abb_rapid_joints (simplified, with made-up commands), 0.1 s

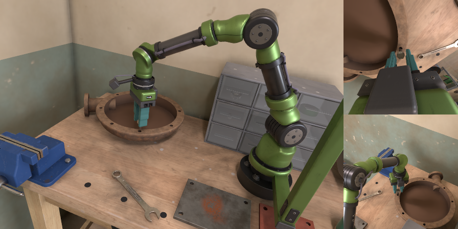R joints -27 28 -26 94 -6 72 109, 439 59 135, 0 0 -100, -75 66 0, 29. Camera 176 658 542, 22 -84 -50, -94 -33 13
MoveAbsJ [-27.2,27.9,-25.9,94.0,-6.4,72.1,108.8], v10, fine, tool0;
g_MoveTo 28.7;

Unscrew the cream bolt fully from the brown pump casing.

MoveAbsJ [-31.6,29.0,-32.0,94.0,-3.2,72.8,132.0], v300, fine, tool0;
g_MoveTo 0.0;
